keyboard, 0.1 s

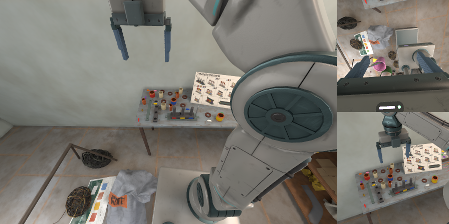R -64 133 331, 0 100 0, 99 0 -10, 110. Base. Head 6 49. Camera 810, 0 75 66, 100 0 0

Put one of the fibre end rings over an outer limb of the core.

B 3 0 0.0
